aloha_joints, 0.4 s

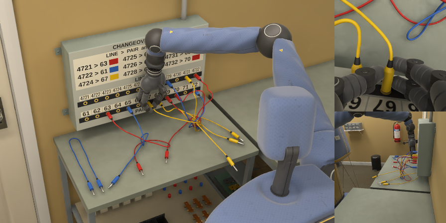R joints 111 20 -117 76 -71 18 52, 954 -127 131, 13 1 -99, -7 100 0, 6, tips 0 -18 175, 15 9 177, -15 11 177. Torso joints 596. Base. Camera -484 616 1312, 69 -40 -60, -48 -88 3
[1.946, 0.357, -2.045, 1.335, -1.241, 0.313, 0.904, 0.04, 0.000, -0.018, 0.175, 0.015, 0.009, 0.177, -0.015, 0.011, 0.177, 0.596, 0.000, 0.000, 0.000]

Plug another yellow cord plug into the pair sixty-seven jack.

[1.944, 0.344, -2.055, 1.301, -1.237, 0.324, 0.886, 0.00, 0.000, 0.016, 0.155, 0.015, -0.019, 0.161, -0.015, -0.019, 0.162, 0.596, 0.000, 0.000, 0.000]
